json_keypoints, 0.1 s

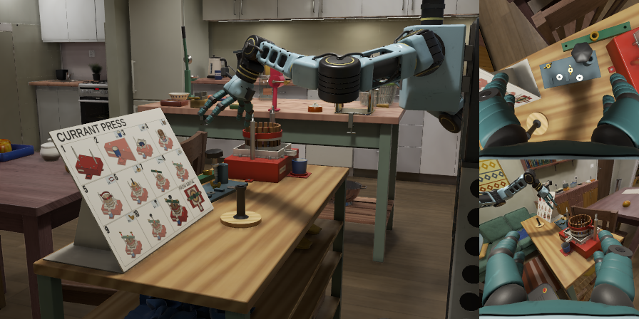R 303 -288 301, 51 84 -19, 81 -54 -22, 112, tips 19 -66 131, 19 66 131, -19 66 131, -19 -66 131. L 580 255 222, 47 -1 -88, -37 -91 -19, 112, tips 19 78 123, 19 -78 124, -19 -78 124, -19 78 124. Base. Camera 26 1590 424, 35 -91 -21, -93 -35 0
{"right": {"points": [242.1, -389.0, 324.0, 249.7, -252.6, 315.7, 356.6, -323.9, 286.6], "thumb": [18.6, -65.9, 131.1], "index": [18.6, 65.7, 131.2], "middle": [-18.6, 65.7, 131.2], "ring": [-18.6, -65.7, 131.2]}, "left": {"points": [523.1, 256.0, 327.6, 555.8, 194.7, 209.7, 604.1, 314.7, 234.3], "thumb": [18.9, 78.2, 123.2], "index": [18.6, -78.3, 123.7], "middle": [-18.6, -78.5, 123.5], "ring": [-18.6, 78.1, 123.7]}, "base": [0.0, 0.0, 0.000]}

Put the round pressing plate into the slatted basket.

{"right": {"points": [242.4, -388.9, 323.8, 250.1, -252.5, 315.6, 356.9, -323.8, 286.6]}, "left": {"points": [533.3, 315.1, 296.4, 584.4, 257.8, 183.1, 603.2, 386.6, 202.9], "thumb": [19.0, 78.2, 123.9], "index": [18.6, -78.6, 123.5], "middle": [-18.6, -78.8, 123.4], "ring": [-18.6, 78.4, 124.1]}, "base": [0.0, 0.2, 0.000]}
